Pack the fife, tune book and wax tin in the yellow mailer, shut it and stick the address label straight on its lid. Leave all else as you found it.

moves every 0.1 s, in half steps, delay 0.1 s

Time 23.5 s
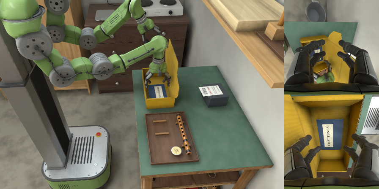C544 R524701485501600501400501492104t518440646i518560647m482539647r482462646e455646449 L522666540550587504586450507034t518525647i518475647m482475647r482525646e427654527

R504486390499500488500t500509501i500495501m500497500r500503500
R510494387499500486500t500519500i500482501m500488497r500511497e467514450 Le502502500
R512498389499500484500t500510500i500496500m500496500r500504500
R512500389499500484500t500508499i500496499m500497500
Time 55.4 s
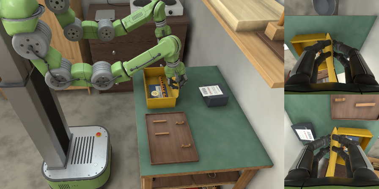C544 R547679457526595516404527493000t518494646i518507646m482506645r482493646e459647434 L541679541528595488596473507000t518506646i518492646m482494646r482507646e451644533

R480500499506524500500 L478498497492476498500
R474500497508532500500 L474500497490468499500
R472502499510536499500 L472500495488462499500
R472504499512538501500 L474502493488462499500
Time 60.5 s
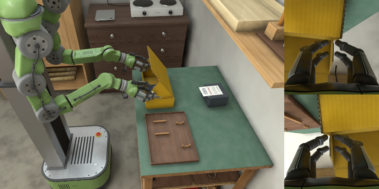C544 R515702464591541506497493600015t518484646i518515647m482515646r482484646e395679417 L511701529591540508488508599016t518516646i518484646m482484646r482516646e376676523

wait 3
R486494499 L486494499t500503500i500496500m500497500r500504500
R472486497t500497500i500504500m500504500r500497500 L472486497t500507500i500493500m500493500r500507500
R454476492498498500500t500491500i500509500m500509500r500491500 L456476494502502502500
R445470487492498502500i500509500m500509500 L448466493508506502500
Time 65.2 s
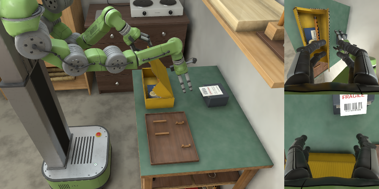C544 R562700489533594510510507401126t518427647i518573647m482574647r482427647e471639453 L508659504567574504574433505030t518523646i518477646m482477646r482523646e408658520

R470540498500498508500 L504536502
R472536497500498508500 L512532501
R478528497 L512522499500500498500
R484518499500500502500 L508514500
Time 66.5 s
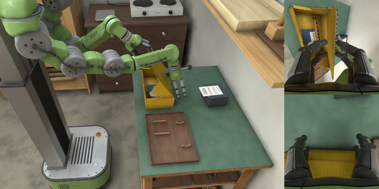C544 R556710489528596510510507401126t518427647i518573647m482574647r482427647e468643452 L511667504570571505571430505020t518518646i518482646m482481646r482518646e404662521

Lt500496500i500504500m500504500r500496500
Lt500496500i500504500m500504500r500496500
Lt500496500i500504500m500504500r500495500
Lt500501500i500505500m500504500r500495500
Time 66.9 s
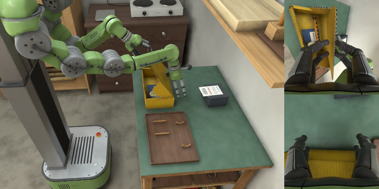C544 R556710489528596510510507401126t518427647i518573647m482574647r482427647e468643452 L511667504570571505571430505011t518513646i518487646m482486646r482514647e404662521

Li500505500m500504500r500495500
Li500505500m500504500r500501500
Li500505500m500504500
Li500504500m500504500r500501499
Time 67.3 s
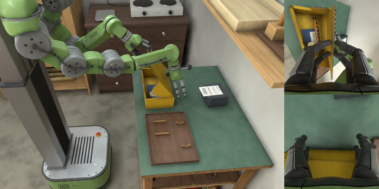C544 R556710489528596510510507401126t518427647i518573647m482574647r482427647e468643452 L511667504570571505571430505006t518515646i518492647m482491646r482512647e404662521

Li500503500m500504500
Lt500495498i500506497m500506497r500492497
Lt500487494i500518490m500516491r500480491
Lt500480490i500527482m500525484r500470484
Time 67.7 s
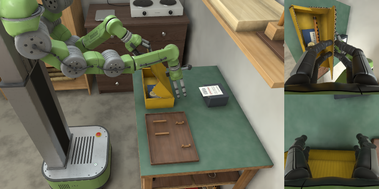C544 R556710489528596510510507401126t518427647i518573647m482574647r482427647e468643452 L511667504570571505571430505001t518512645i518496646m482496645r482511646e404662521

Lt500482491i500529481m500526483r500469482
hold
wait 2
R492498498500500502500 L496500498502500494500
R486498499500500504500 L492502498501500488500
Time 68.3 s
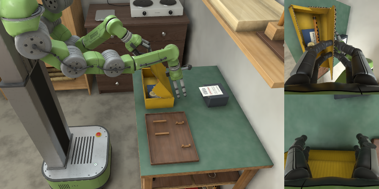C544 R556710489527596510510507401126t518427647i518573647m482574647r482427647e468643452 L511667504570571505571430505000t518510645i518497645m482497644r482510646e404662521

R480498499498500506500 L488506499503500478500
R476498497498500506500 L486510499503500472500
R478496497498500506500 L484512499502500468500
R482498499 L484514499502500466500
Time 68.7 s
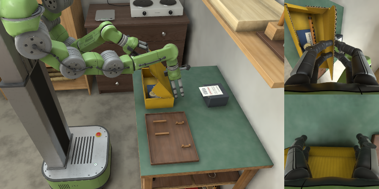C544 R552710489524597509510507401126t518427647i518573647m482574647r482427647e467644452 L509668504580559506559419505000t518510645i518497645m482497644r482510646e397666524

R490498501500500504500e502484502 L484516499504502464500e461514518
Re504484502 L482520499504500462500i500527482m500524485e436518535
Rm500499500 L482524499504500460500
R498500498 L482528499504502460500
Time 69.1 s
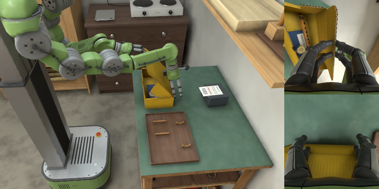C544 R550710489521597509510507401126t518427647i518573647m482573647r482427647e467643452 L506672504594534508534406503000t518511645i518497645m482497644r482510646e380670533

L488528499504502462500
Rm500500499 L490532499504500464500
L494534496502500466500t500481489i500526483m500523486
R498500498500500500500m500501499 L498538498502500466500
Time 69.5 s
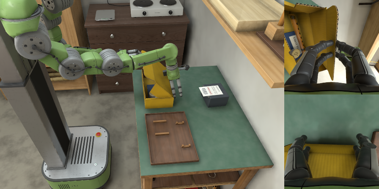C544 R550710489522597509509507401126t518427647i518573647m482572647r482427647e467642452 L503676504599512507512401501000t518512646i518498645m482498643r482511646e375672537

L502538498502500470500
Rr500499499 L508540498503500472500t500480490i500524485m500522488r500468481
Rm500501500 L514540499503500476500
L518538501503498478500i500526483m500523485r500469482
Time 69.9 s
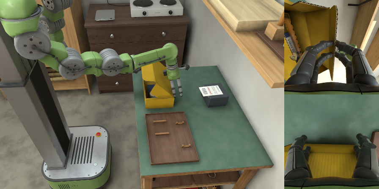C544 R551709489522597509509507401126t518427647i518573647m482573646r482429647e467642452 L503682504599491507491400500000t518511645i518498644m482498644r482511646e374676538

L522532501503498482500
Rr500497499 L522526499503500486500t500487493i500521487m500520488r500477488
L522522499501500490500t500496498i500508496m500507496r500492497
L524518499502500492500t500501501i500500499m500501500r500500501
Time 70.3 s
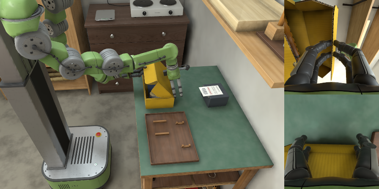C544 R551710489522597508509507401126t518427647i518573647m482574646r482428647e467642452 L506687504597478506478402498000t518510644i518497645m482497645r482510645e379679534

L524514501502498494500t500502500i500500499m500500499r500501500
Rm500499501r500497499 L524510501t500501500i500500499
Rr500496498 L522506501500498498500m500501499
L520506501
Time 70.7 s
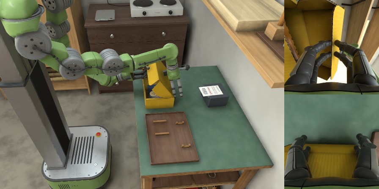C544 R551710489522597509509507401126t518427647i518573647m482574646r482428647e467642452 L511690504596474507474403498003t518514645i518495645m482495645r482514646e383680530

L516504501r500497500
L512504501i500502499m500502499r500496500
L508502502t500497500r500495500
Rm500498501 L504500500t500500499i500499499m500499499r500497499
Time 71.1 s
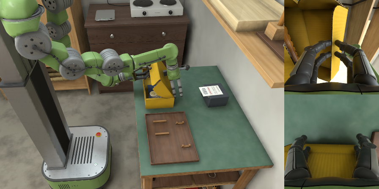C544 R551710489522597508509507401126t518427647i518573647m482574647r482428647e467642452 L513690505596474507474404498004t518515645i518494646m482494645r482516647e386681529

L490498501500500504500t500505500i500489500m500489500r500500499
Rr500496499 L474494499500500508500t500507500i500486500m500486500r500501499
Rm500498500 L450488497499500514500t500507501i500488501m500489501r500501499
L432482495499498518500t500507500i500493501m500493501r500501499
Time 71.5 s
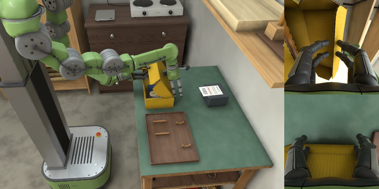C544 R551710489521597508509507401126t518427647i518573647m482573647r482426646e467642452 L510690504597477506477403498021t518521646i518484645m482484645r482520647e384680530

L428474496499498524500t500509501i500491501m500491501r500506499
Rr500500499 L440468499498498530500t500512501i500487501m500487501r500514499
Rm500501500r500501500 L460458502496498540500t500515501i500484501m500483501r500518500
L480450503497498550500t500512500i500486500m500485500r500514500
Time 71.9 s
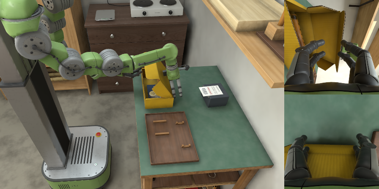C544 R550710489521597509509507401126t518427647i518573647m482572647r482425646e467643452 L497685504600497508497400500045t518533647i518472647m482472647r482529646e373675541

Rr500501501 L490444501497500556500t500505500
L494446498497502558500
L504452498497502560500t500499500
Rr500502501 L514460497495502560500i500499500
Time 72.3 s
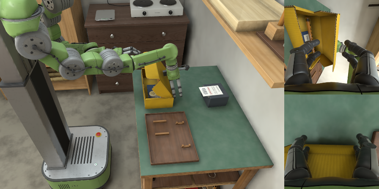C544 R550710489521597509509507401126t518427647i518573647m482573647r482425646e467642452 L495675505593536508536407503064t519541647i518461647m482460646r482539646e372670541

L528470497495502560500
L540478498497502562500
Rm500501500 L546480502497502562500
Rr500501500 L546480502495500562500
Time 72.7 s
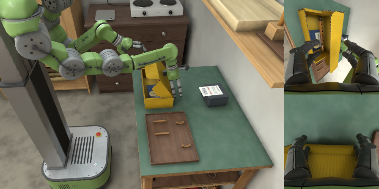C544 R550710489521597509509507401126t518427647i518573647m482573647r482427647e467643452 L502670505570572505572430505064t519540647i518460647m482460646r482540646e393668526

L544480502495500560500
L542480502497500556500
Rm500499500r500499500 L532486502496500546500
L520492501498500532500
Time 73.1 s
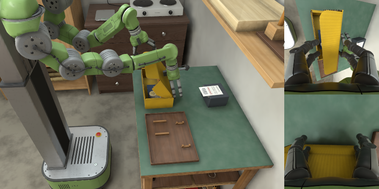C544 R550710489521597509509507401126t518427647i518573647m482574647r482428647e466643452 L511667506535594503593465506064t519540647i518460647m482460646r482540646e422652518

L508496500499500518500
hold
hold
hold
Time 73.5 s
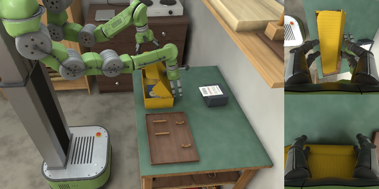C544 R550710489521597509509507401126t518427647i518573647m482573647r482427647e466643452 L512667506524597502597476506064t519540647i518460647m482460646r482540646e431644517

hold
hold
L498500498
L498502498
hold
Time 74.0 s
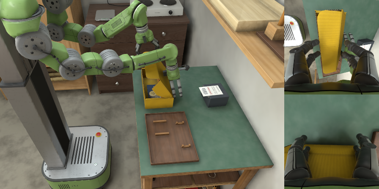C544 R550710489521597509509507401126t518427647i518573647m482573647r482427647e466643452 L512667506524597502597476506064t519540647i518460647m482460646r482540646e431644517

hold
hold
L506498496
L512500495500498500500
L512510493
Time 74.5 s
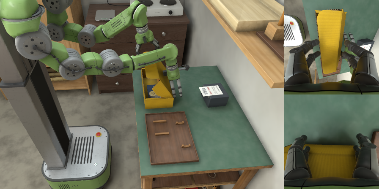C544 R550710489521597509509507401126t518427647i518573647m482573647r482427647e466643452 L513667506524597502597476506064t519540647i518460647m482460646r482540646e431644517

L506522494
L492530494498500498500
L478536497e476526503
L470542498e468526506
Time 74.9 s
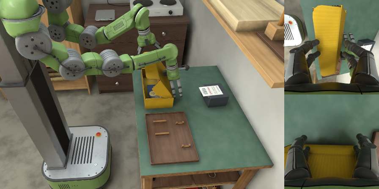C544 R550710489521597509509507401126t518427647i518573647m482573647r482427647e466643452 L514671504524597502597476507064t519540647i518461647m482460646r482540646e432646516

L472542497
L478544497
L482550497r500502501
L488556499
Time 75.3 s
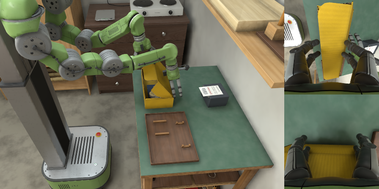C544 R550710489522597509509507401126t518427647i518573647m482573647r482427647e466643452 L509679504526597501596474508064t519540647i518460647m482460646r482535645e425652518

R498502500m500501500r500500499 L498556500r500510504
L514554501m500503501r500516505
L528548503i500503500r500523506
Rm500499500r500496499 L540540504m500505500r500532507
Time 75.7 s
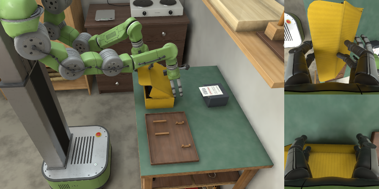C544 R551709489523597508508507401126t518427647i518573647m482574647r482430648e467642452 L507687504526597500596474507067t519540647i518457647m482456647r482519641e422657518

Rr500495498 L548532506i500508500m500510500r500540508
Rm500498500r500493497 L548528506504498502500i500513500m500516500r500548508
Rr500491497 L542522504i500518501m500521501r500543503
Rr500491497 L518514501t500495500i500507501m500509501r500511498
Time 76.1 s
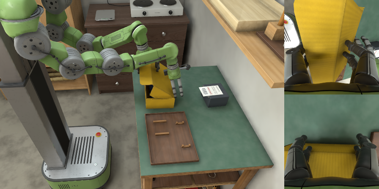C544 R552709489523597508506507400126t518427647i518573647m482573646r482432648e467642452 L515692504526597501596474507076t518545647i518453646m482451646r482549648e428658518

Rr500491497 Lt500481499i500512500m500512500r500476499
Rr500493497 Lt500470496i500522497m500521498r500455496
Rr500493497 Lt500466494i500528494m500527495r500455492
Rr500494497 Li500523495m500522496r500467494
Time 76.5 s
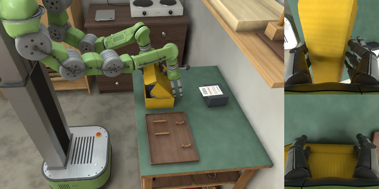C544 R551709489522597509508507401126t518427647i518573647m482572646r482427647e467643452 L518692505528596502596472507068t519546646i518462646m482461646r482547647e429658517

Rr500501500 Lt500476497i500512499m500512499r500475497
Rm500501500r500504502 Lt500485499i500500502m500500502r500487499
Rr500505502 Lt500489500i500494502m500494502r500494500
L492520500t500495500i500498500m500498500r500497500
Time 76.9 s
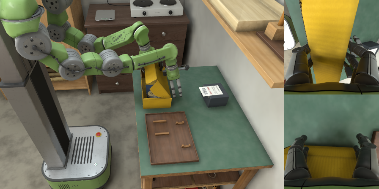C544 R550710489521597509509507401126t518427647i518573647m482573646r482424645e466643452 L518691505531595503595469507056t519542645i518469645m482468645r482542646e428658517

L492514500t500499500i500505498m500505498r500499500
L492504500t500500499r500500501
L492494498498502508500t500499500i500505499m500505499r500499500
L490482499t500499500i500502500m500502500r500499500
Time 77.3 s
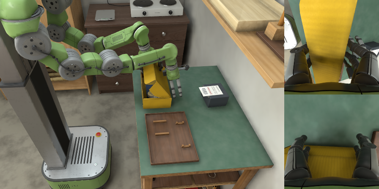C544 R550710489521597509509507401126t518427647i518573647m482573646r482427646e466643452 L517691505528596502596472507063t519546645i518467645m482465644r482546646e428658517

L486472499500502504500t500499500i500500501m500500501r500499500
L482462497t500504500i500489501m500489501r500504500
L478458497500502500500t500506501i500483501m500484501r500506500
L476452497t500493501i500494501m500496501r500495500
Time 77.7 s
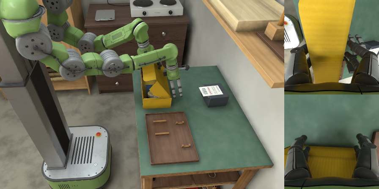C544 R550710489521597509509507401126t518427647i518573647m482573646r482427646e466643452 L514687504526597501596474506066t519547645i518465645m482463645r482547646e428656517

L474450499t500492501i500502501m500503501r500494500
L480448499
L488446499t500496500r500495500
L500450498t500495500i500507500m500507500r500492500
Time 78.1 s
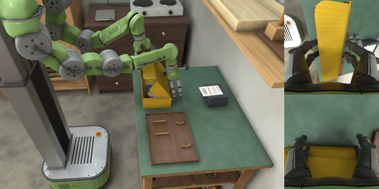C544 R550710489521597509509507401126t518427647i518573647m482573646r482427646e466643452 L510676504527596501596473505067t519543646i518459647m482459646r482544646e426651517

L512458499t500499500i500501500m500501500r500498500
L520470501i500499500r500499500
L520482501t500501500
L514492499
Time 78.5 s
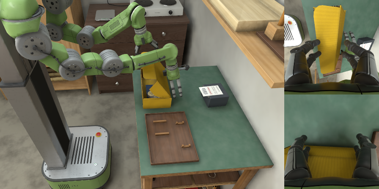C544 R550710489521597509509507401126t518427647i518573647m482573646r482427646e466643452 L512668504526597501596474505062t519540646i518462647m482462647r482540646e430646517

L504496500
hold
hold
hold
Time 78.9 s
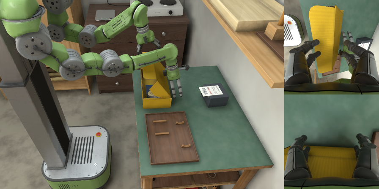C544 R550710489521597509509507401126t518427647i518573647m482573646r482427646e466643452 L514667504526597501596474505064t519540646i518460647m482461647r482540646e432644517

R496498498 L500504500
R492498496500502498500 L502510500502500502500
R488498493500504498500 L502520500
R484500493 L498528498500502502500
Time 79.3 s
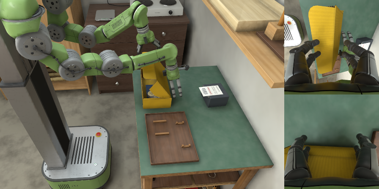C544 R549710489522597509509507401126t518427647i518573647m482573646r482427646e464645451 L514668505525597502597475505064t519540646i518460647m482461647r482540646e432645516

R488498495500502498500 L490532499
R492500496500502500500 L482536499
L478540499
R496500498 L478542499
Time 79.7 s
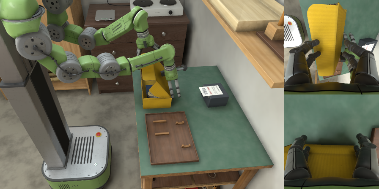C544 R548710488523597508507507400126t518427647i518573647m482573646r482427646e463646450 L513674504525597501597475504064t519540646i518460647m482461647r482540646e430649517

L482544499
L484544499m500499500
L488542499
L490540499
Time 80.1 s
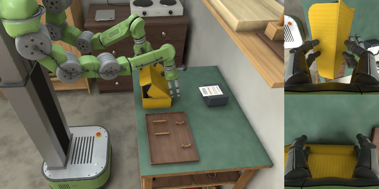C544 R548710488523597508507507400126t518427647i518573647m482573646r482427646e463646450 L509683504525597501597475505064t519540646i518460647m482460646r482540646e425655518

L492532498
L494522500500500500500
L498510500
Rm500499501
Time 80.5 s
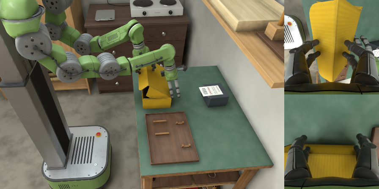C544 R548710488522597508507507400126t518427647i518573647m482573646r482427646e463646450 L508690504524597501597476504064t519540646i518460647m482460646r482540646e423658518

hold
hold
L502504498
Rm500499500 L506506500
